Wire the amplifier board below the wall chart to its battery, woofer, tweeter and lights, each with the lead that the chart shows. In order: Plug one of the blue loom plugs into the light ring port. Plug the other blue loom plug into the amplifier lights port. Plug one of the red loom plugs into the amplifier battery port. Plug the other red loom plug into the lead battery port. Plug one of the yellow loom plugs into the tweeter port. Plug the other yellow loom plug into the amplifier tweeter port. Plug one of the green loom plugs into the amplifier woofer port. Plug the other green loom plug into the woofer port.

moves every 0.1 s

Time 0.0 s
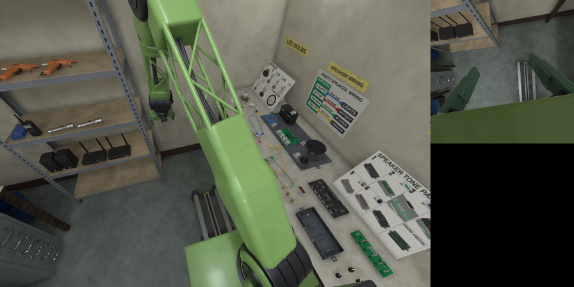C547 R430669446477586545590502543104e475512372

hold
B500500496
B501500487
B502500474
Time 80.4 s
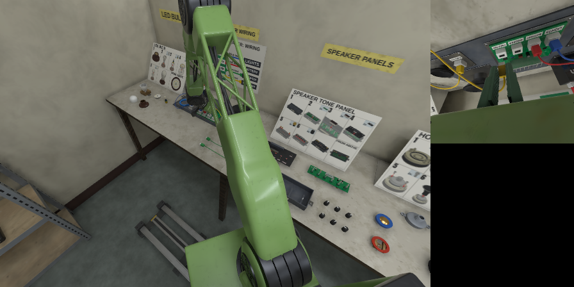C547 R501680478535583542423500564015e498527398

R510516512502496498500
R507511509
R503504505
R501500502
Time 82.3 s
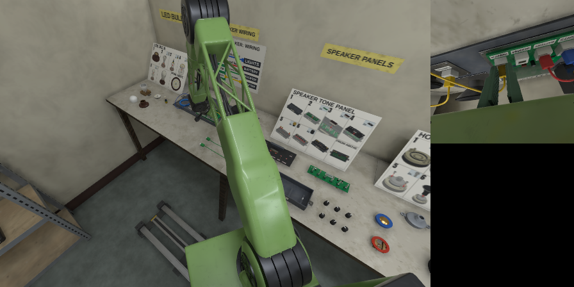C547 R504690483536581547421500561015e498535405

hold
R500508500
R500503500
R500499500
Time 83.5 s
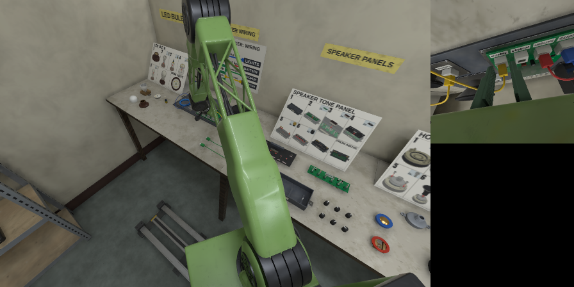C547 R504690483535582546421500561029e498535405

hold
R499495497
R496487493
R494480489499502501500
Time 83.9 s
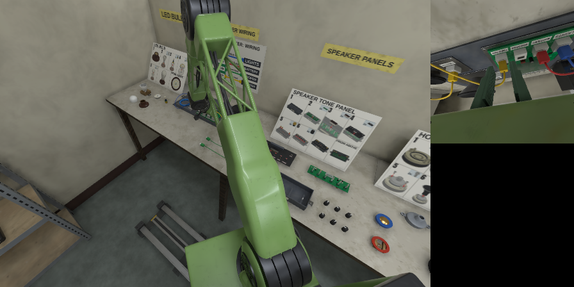C547 R503686480535582545421500561029e498532403

R493478484496506503500
R495480483493510506500
R497485486492511507500
R498490489492512508500
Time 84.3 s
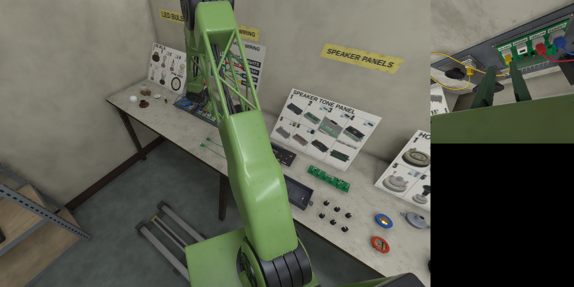C547 R501678474534588534429500570029e499524397

R497491488492512509500
R497491487492513509500
R497491486493514510500
R497492485493513511500
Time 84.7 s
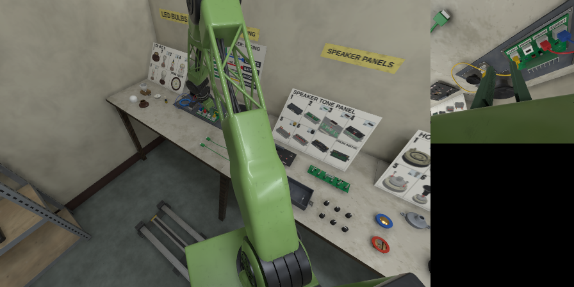C547 R500674469526595518445499583029e504520394

R498492484493513511500
R498494485494514511500
R498494484494514512500
R499495483495514512500
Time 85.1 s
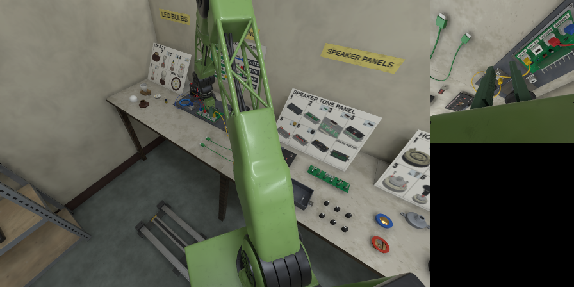C547 R498671461509599504466499594029e510516392

R500497484496514512500
R499497484496513512500
R500498484497513513500
R500499483498514513500
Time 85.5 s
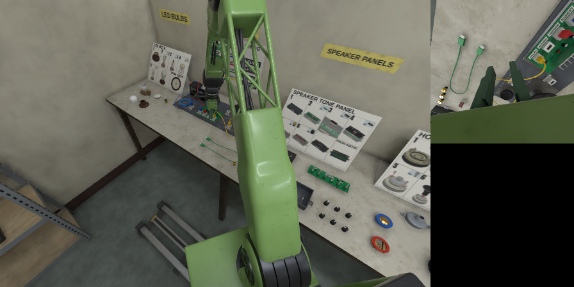C547 R498670454493600500484499599029e517512390

R500500483498514513500
R499501484499513513500
R499502486500513512500
R500503487500512511500
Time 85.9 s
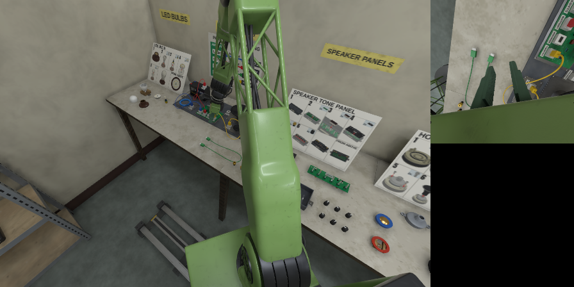C547 R498670447473596503507499600029e523509388

R500504488501511511500
R500504489501510510500
R500504490501510509500
R499505490502510509500
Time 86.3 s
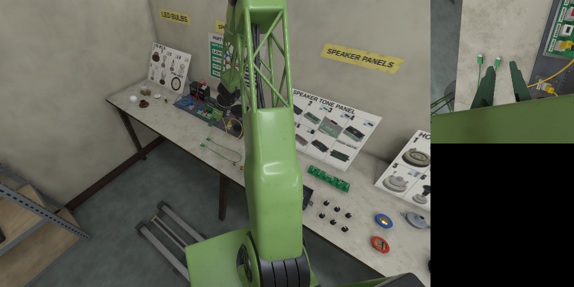C547 R497672442460591510523500597029e528509389

R499506490502510509500
R500506492502510509500
R500506492503510509500
R500507492504510509500
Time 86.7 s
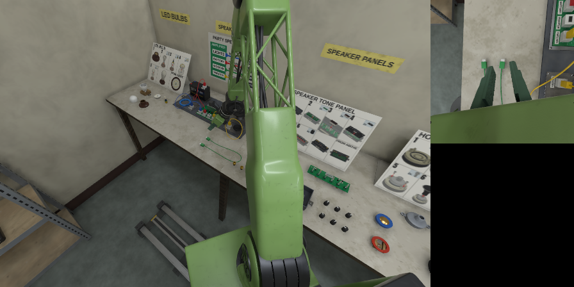C547 R497675438450584521538500593029e532511391

R500509492504510509500
R500511491504512510500
R500513491505512509500
R501516491504509507500
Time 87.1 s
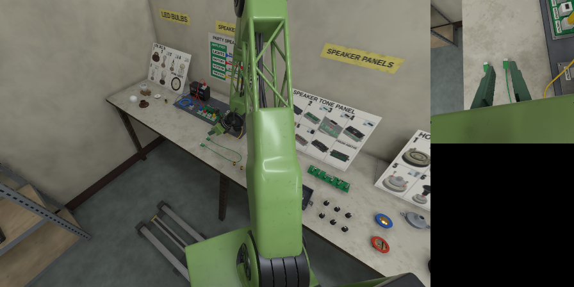C547 R497680434444575535553500585029e534517397

R501517491503505504500
R500512494502502502500
R499507496
hold
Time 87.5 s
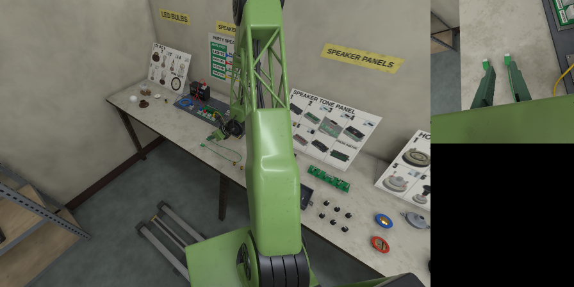C547 R498685431443573538556499583029e534523403

hold
hold
R497505505502502503500
R493509510504505506500
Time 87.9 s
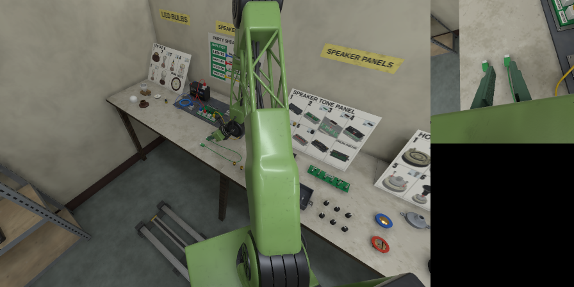C547 R497687433442570541557500582029e534525405

R491513512505507508500
R491513511507507509500
R493515511506506508500
R495515508504505506500
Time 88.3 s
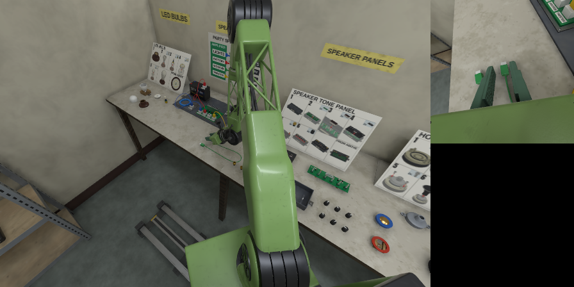C547 R493693438439559552565501576029e531538414

R496511504
R498508502
R499504501501500500500
hold
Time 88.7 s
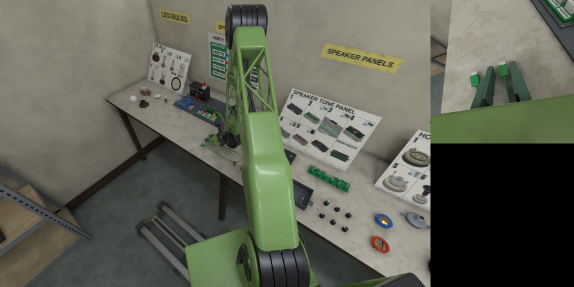C547 R492696439439558554566500575029e530544418

R500500500
R500499500500500500471
hold
hold
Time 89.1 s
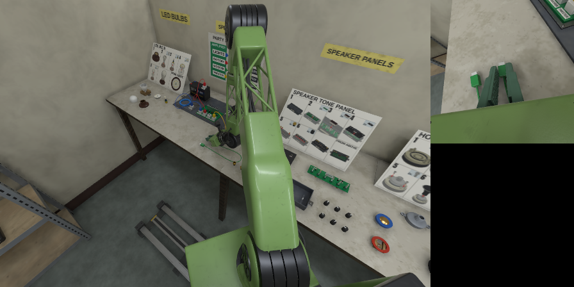C547 R492696439439558554566500575015e530544418

hold
hold
hold
R500491501499499500500
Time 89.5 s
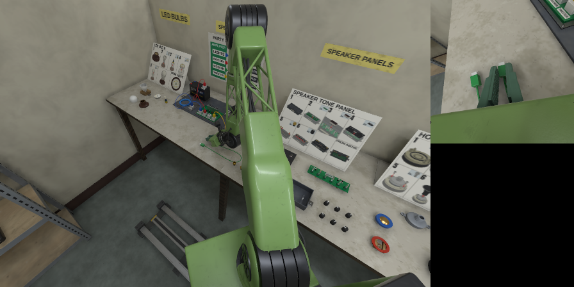C547 R492695439439558554566500575015e530544418

R500481502499498499500
R499479502497494495500
R498483504494490492500
R498485505493488491500
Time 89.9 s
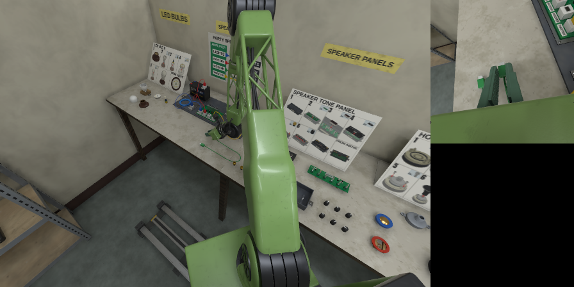C547 R491687440438566543557500582015e531532409

R499486506493487490500
R498488507493487489500
R498489507494487488500
R498491508495488489500
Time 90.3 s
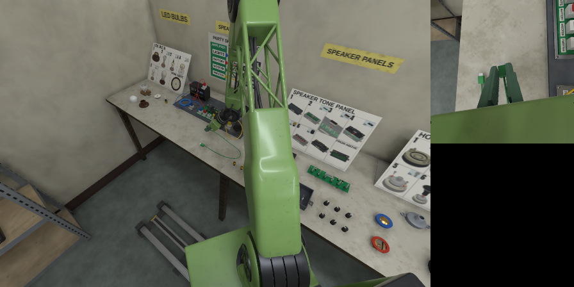C547 R491681443443579524540500592015e530520400

R499492509496489490500
R499493509496489490500
R498494508497490490500
R498494508498490490500
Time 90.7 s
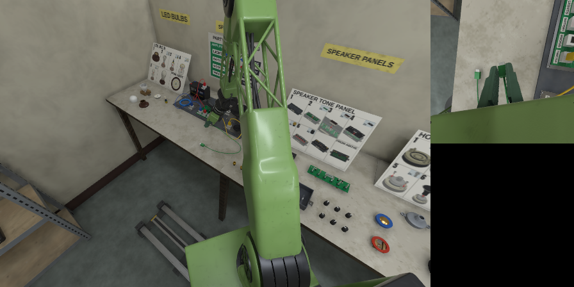C547 R490679447453588512524500597015e526517396

R499495509498490490500
R499496510498490490500
R499497510498489490500
R499497510499489490500
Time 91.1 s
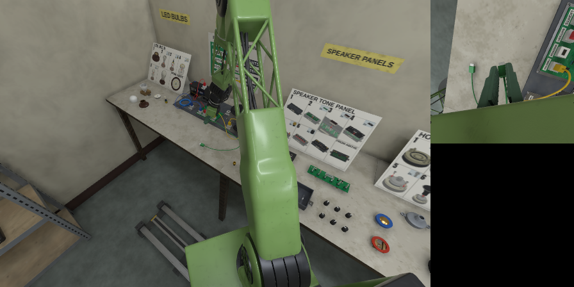C547 R490677451464593503510500599015e522516395

R499497511500488489500
R499497512500487488500
R499497513500487487500
R499498514501487487500
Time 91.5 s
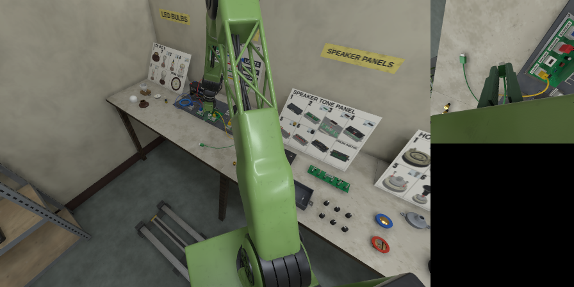C547 R489675457483599498489501599015e515517395

R500499515502487487500
R500500515503487487500
R500501514504487488500
R500501514504487488500
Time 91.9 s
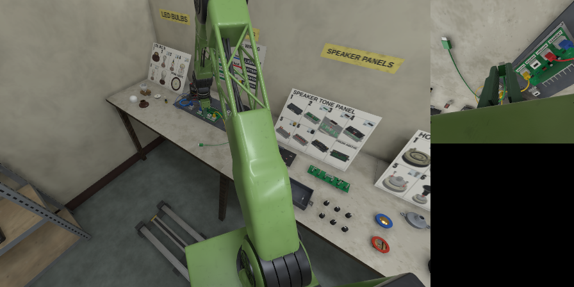C547 R489675464502600501469500595015e508520396

R501502515504488488500
R501502515505488488500
R501502514506487488500
R501503515507487489500
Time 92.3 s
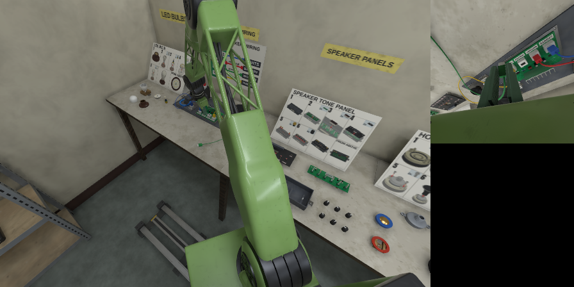C547 R490676471519598511451500587015e501523396

R501505515507487489500
R502505515507487489500
R503505514508487490500
R504506514508487490500
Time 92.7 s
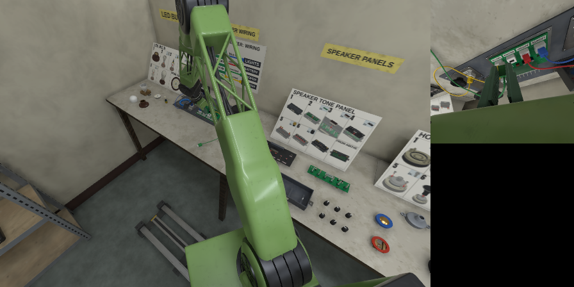C547 R491678477530592526435500576015e496526397

R504507514509487491500
R505509514509487491500
R507509514508489493500
R509511516506492495500
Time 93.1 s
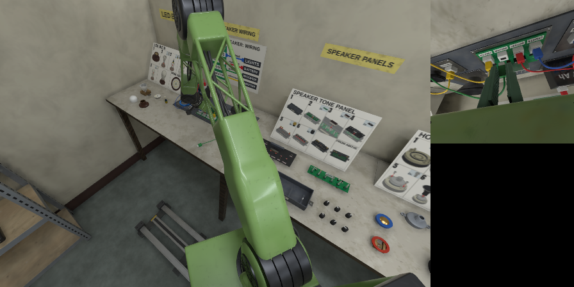C547 R493682484535583543422500563015e493530400

R511511516504495497500
R508508511
R505504506
hold
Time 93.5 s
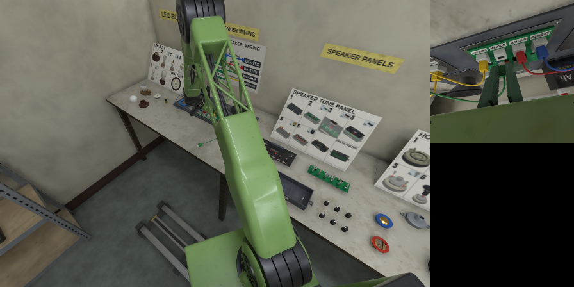C547 R496685488535582546421500561015e495534403

hold
hold
hold
R500503500
R500506500
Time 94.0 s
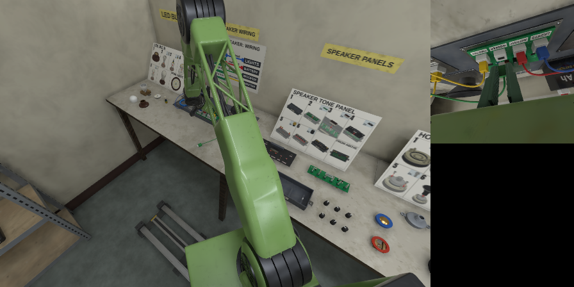C547 R496686488535582546421500561015e495535404

R500507501
R500506500
R500507500
R500508500
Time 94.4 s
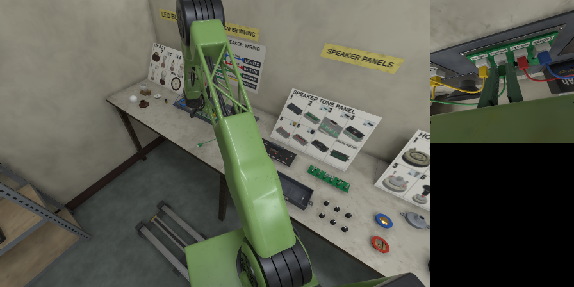C547 R496689489535582546421500561015e494537405

R500509500
R500511500
R500511500
R500509500
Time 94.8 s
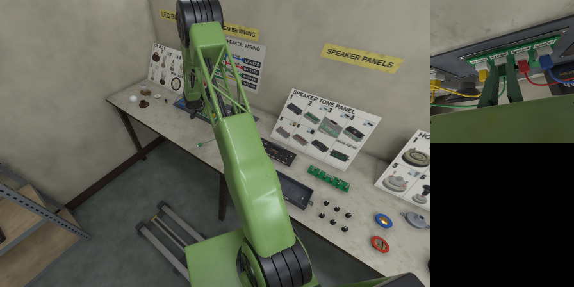C547 R496690489535581547421500561015e493538406

hold
R500508500
R500504500
R500499500
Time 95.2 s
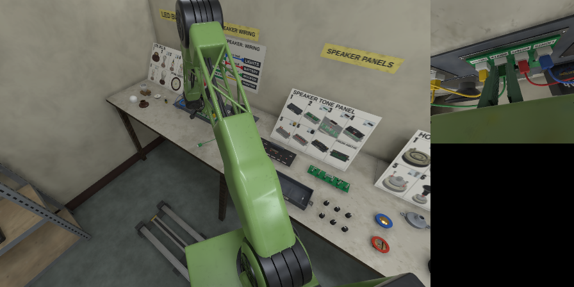C547 R496690489536581547421500561015e493538406

R500498500
hold
hold
R500498500500500500514
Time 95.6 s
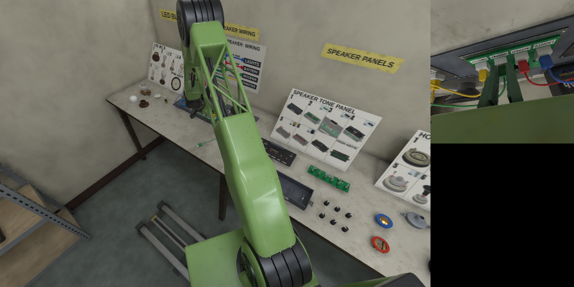C547 R496690488535582545421500561015e494538406

hold
hold
hold
R499496498
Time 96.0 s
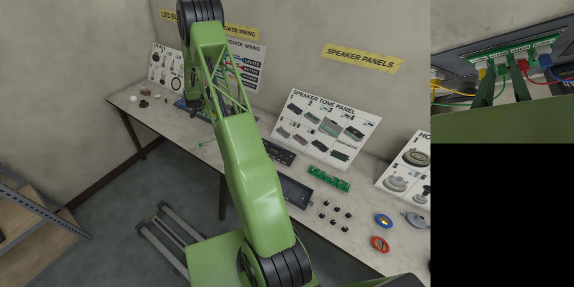C547 R496690488535582545421500561029e494538406

R497488494
R494480487499501501500
R493476480496502503500
R494476479493503505500
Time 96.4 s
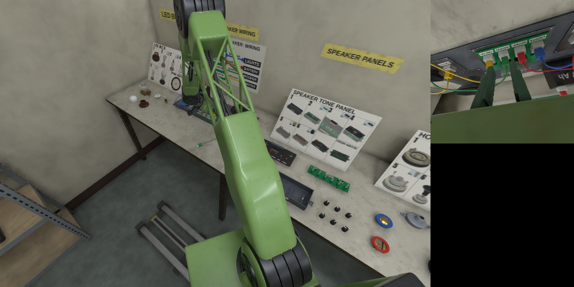C547 R494680482533585542422500562029e494530400

R497482481490505507500
R498488483489506508500
R498490484490505509500
R498490482490505510500
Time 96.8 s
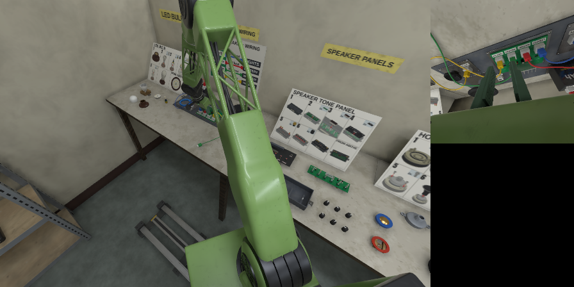C547 R492675474525593526427500568029e499522395

R498491481489506510500
R499492480489506511500
R499494479489506512500
R500494477489506512500
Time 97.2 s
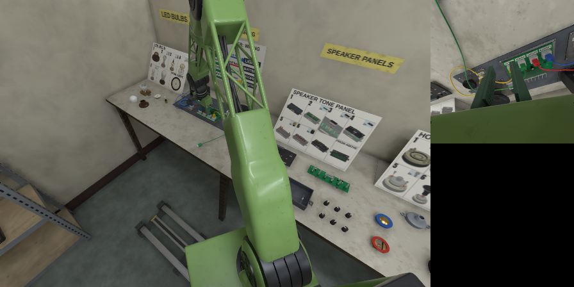C547 R492671466512599511433500574029e505517392

R499495476488506512500
R499497476489506513500
R500499476489506514500
R501499475489506514500
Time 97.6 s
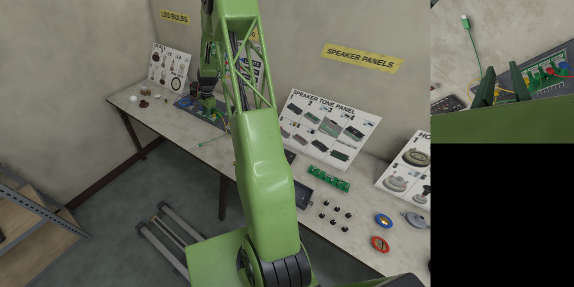C547 R491670454491599493440500580029e513514391

R501501476490507514500
R501504476490507514500
R501505476490506515500
R500507477491506515500
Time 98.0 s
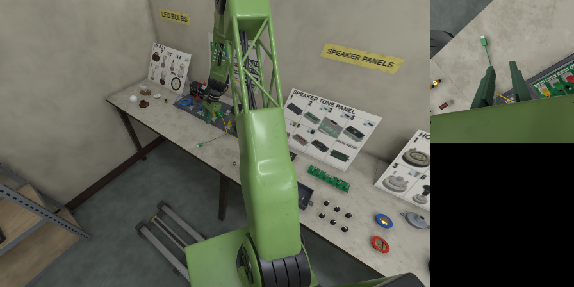C547 R492671444472594483448500585029e521514393

R501509478491507515500
R501511479491506515500
R501513481492506515500
R500514481493506515500
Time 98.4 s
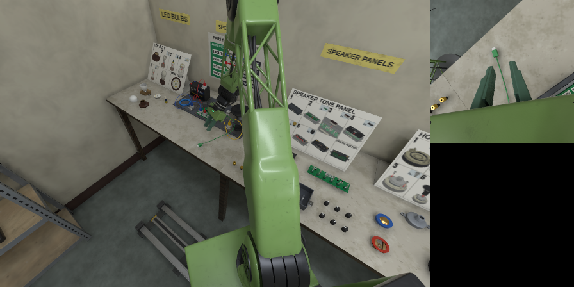C547 R492676434448581475457500590029e529519399

R501517483494505513500
R501519485496504509500
R500517488498502505500
R500512492499501502500
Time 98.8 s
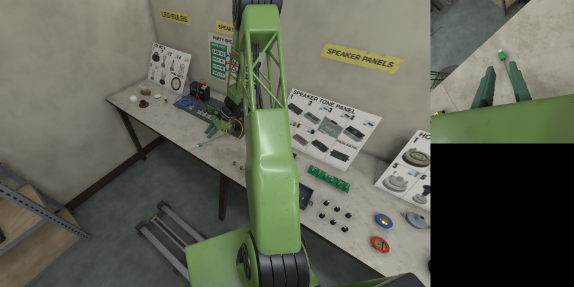C547 R492683428437574474461500592029e534527406

R500507496
R500503498
hold
hold
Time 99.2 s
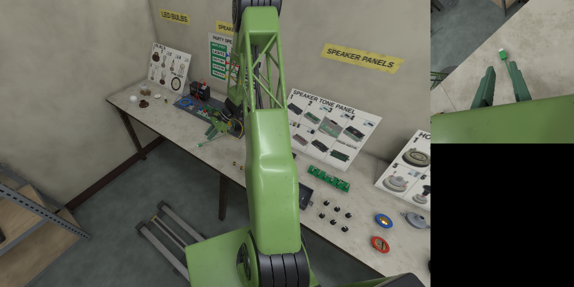C547 R492685427437573474462500592029e534529408

R492503497498497504500
R484507493497494507500
R480513492495493509500
R480514490494492511500
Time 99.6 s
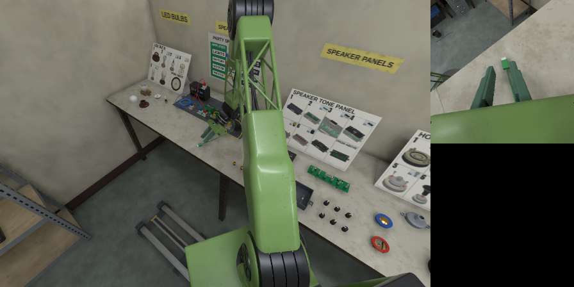C547 R486688425433566466455500589029e531536413

R484516493495493509500
R488515494497496506500
R492512496
R496509498
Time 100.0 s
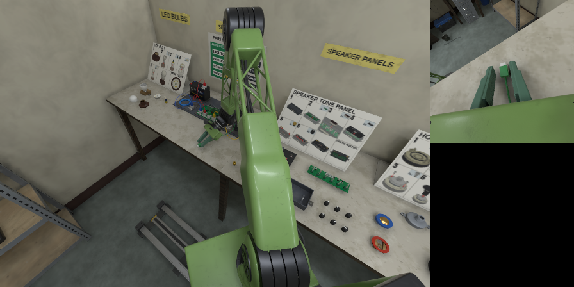C547 R480695422430557458449500586029e528546419

R499504499
hold
R500500500500500500471
hold
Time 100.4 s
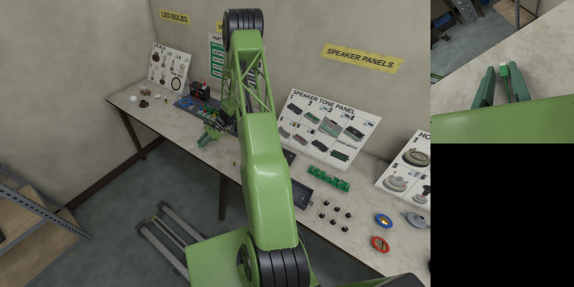C547 R480695422430557458449500586024e528547420

hold
hold
hold
hold
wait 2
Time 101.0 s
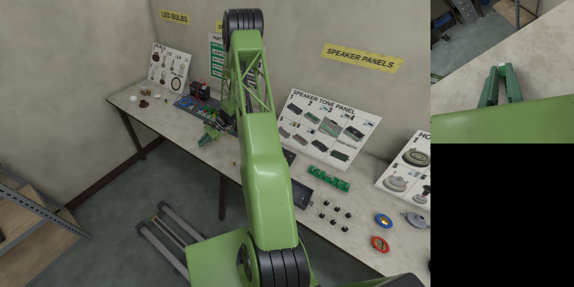C547 R480695422430557458449500586015e528547420

R500490501
R501480502
R503470504502499498500
R505464508503498494500
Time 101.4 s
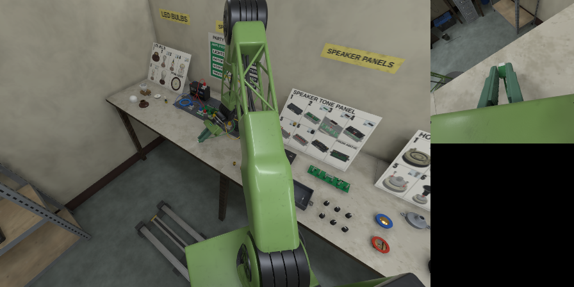C547 R481685423432560459448500586015e528540415

R507463511506497490500
R509466514508496487500
R512470518509496486500
R514473521510496486500
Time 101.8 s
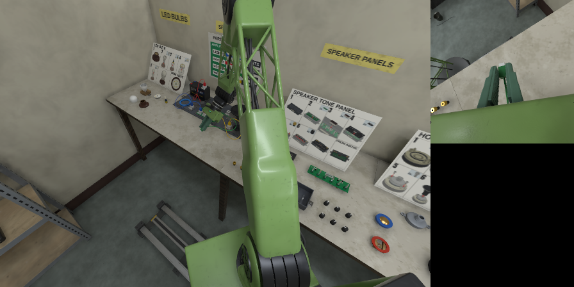C547 R486670431447577464444500583015e526522401

R515477524510496486500
R516479526510496485500
R517482528511496485500
R518485529511495486500
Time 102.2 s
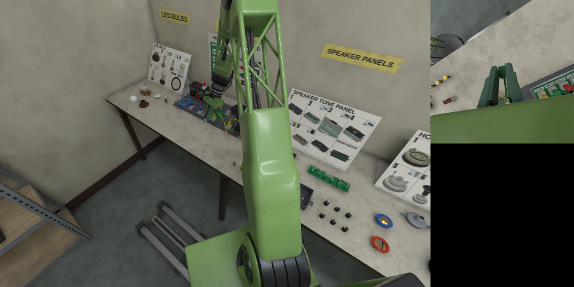C547 R492662441465589473439500579015e525512391

R519488530511495486500
R520490532511496486500
R520492533512496487500
R520496532512496487500
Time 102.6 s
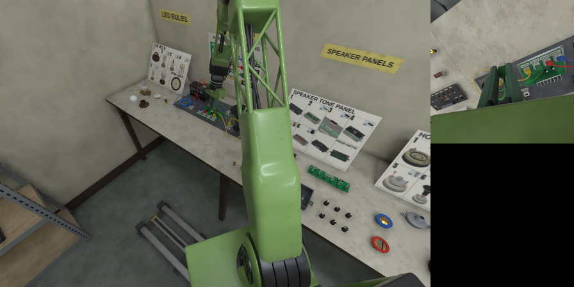C547 R502657456487599489433500575015e523509388

R520499533512496487500
R520501533512496487500
R521503533513496487500
R521506533513496487500
